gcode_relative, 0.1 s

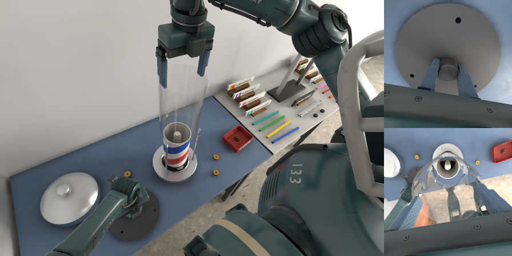R 442 85 484, 1 0 -100, -1 -100 0, 100. L 359 310 25, 1 1 -100, 0 -100 -1, 31. Base. Camera 122 315 766, 47 -43 -77, -56 -82 11

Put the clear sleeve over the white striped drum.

T1 G91 G1 X0.8 Y0.1 Z-23.4 A0.0 B0.0 C0.0 S106.5
T2 G91 G1 X0.0 Y0.0 Z0.0 A0.0 B0.0 C0.0 S21.3
